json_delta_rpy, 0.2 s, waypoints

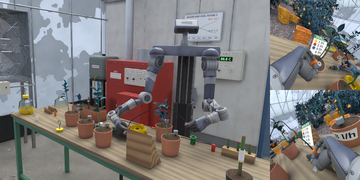R 492 -243 83, 5 94 -32, 99 -1 14, 1, tips 20 35 106, 18 57 108, 6 45 62, -10 43 56, -22 43 50. L 506 138 183, -8 -89 -44, -100 9 0, 0, tips 16 -36 105, 19 -57 108, 6 -45 63, -10 -43 56, -22 -42 50. Base. Camera 1804 372 624, -90 -40 -18, -41 91 3

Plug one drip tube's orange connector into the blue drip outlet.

{"right": {"position": {"x": -1.2, "y": -1.3, "z": -4.5}, "rotation": {"roll": 0.4, "pitch": 0.4, "yaw": -0.4}, "thumb": {"thumb_x": 0.5, "thumb_y": 23.1, "thumb_z": -15.3}, "index": {"index_x": 6.0, "index_y": -22.9, "index_z": -19.0}, "middle": {"middle_x": 0.0, "middle_y": 0.0, "middle_z": 0.1}, "ring": {"ring_x": -0.2, "ring_y": -0.1, "ring_z": -0.2}, "little": {"little_x": 0.1, "little_y": -0.2, "little_z": -0.3}}, "left": {"position": {"x": 0.0, "y": -0.7, "z": 0.2}, "rotation": {"roll": 0.1, "pitch": 0.0, "yaw": 0.0}, "thumb": {"thumb_x": 5.3, "thumb_y": -22.1, "thumb_z": -15.0}, "index": {"index_x": 5.6, "index_y": 23.1, "index_z": -19.8}, "middle": {"middle_x": 0.0, "middle_y": 0.0, "middle_z": 0.1}, "ring": {"ring_x": -0.3, "ring_y": -0.9, "ring_z": -0.8}, "little": {"little_x": 0.3, "little_y": 0.0, "little_z": -0.1}}, "base": {"forward": -0.1, "left": -0.1, "turn_left": 0.0}}
